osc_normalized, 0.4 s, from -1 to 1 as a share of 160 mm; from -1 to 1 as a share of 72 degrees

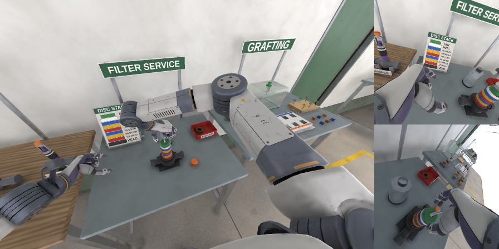R 560 -65 203, 0 0 -100, 25 -97 0, 56, tips 15 11 124, 24 82 125, 6 83 125, -10 41 65, -22 40 58. L 515 192 192, 26 -72 -64, -94 -33 -1, 49, tips 15 -3 124, 15 -90 126, 6 -43 74, -10 -40 66, -21 -39 60. Base. Camera 130 -29 650, 71 -26 -65, -34 -94 0

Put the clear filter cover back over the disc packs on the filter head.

[0.179, -0.029, 0.343, 0.001, -0.002, 0.136, -0.17, 0.000, 0.000, 0.000, 0.000, 0.000, 0.000, 0.000, 0.000, 0.000, 0.000, -0.006, 0.002, 0.000, 0.000, 0.000, 0.000, 0.000, 0.000, 0.000, 0.000, 0.000, -0.01, 0.000, 0.000, 0.000, 0.000, 0.000, 0.000, 0.000, 0.000, 0.000, 0.000, 0.000, 0.000, 0.000, 0.000, 0.000, 0.000, 0.000, 0.000]
